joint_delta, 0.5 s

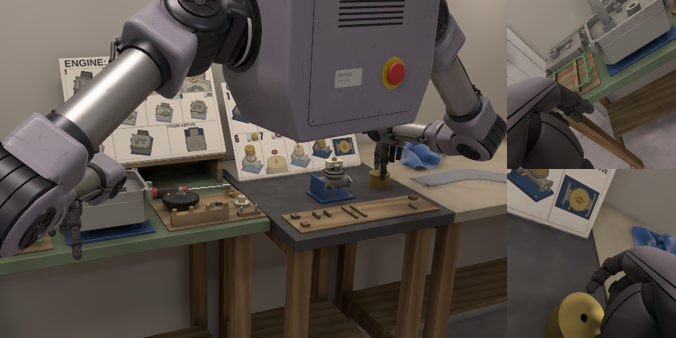R joints -6 45 89 18 -56 50, 439 -603 39, 0 1 -100, 76 -65 0, 45, tips 15 5 122, 24 87 123, 5 44 74, -11 40 66, -27 38 60. L joints -49 56 142 4 -55 53, 292 343 118, 0 0 -100, -100 0 0, 96, tips 15 12 123, 26 -105 124, 5 -106 125, -16 -106 122, -40 -102 103. Torso joints 713. Base. Camera -708 611 597, 79 -53 -32, -55 -83 2

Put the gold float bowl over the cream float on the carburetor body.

R512469466471523485499t500500499i500500500m500500500r500500500l500500500 L499501500500501502500 B500500500
